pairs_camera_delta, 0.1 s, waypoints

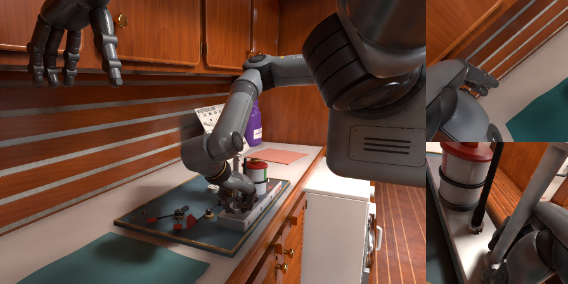R 59 173 807, -4 87 49, 95 -11 28, 23, tips 17 28 123, 25 68 125, 6 67 124, -13 40 66. L -183 -92 436, 0 98 20, 87 10 -49, 96, tips 17 13 122, 29 -106 123, 6 -107 125, -18 -107 121. Base. Camera 390, -1 -98 -20

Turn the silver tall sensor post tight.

R: position x=+0 y=+0 z=+2 rotation rx=+0.4 ry=+19.3 rz=+4.2 grip=-20 thumb thumb_x=+3 thumb_y=+28 thumb_z=-10 index index_x=-1 index_y=-14 index_z=-4 middle middle_x=+0 middle_y=-12 middle_z=-4 ring ring_x=+0 ring_y=+0 ring_z=-4 | L: position x=+1 y=-1 z=+0 rotation rx=-0.3 ry=-0.1 rz=-0.1 | base forward=+0 left=+0 turn_left=+0.0
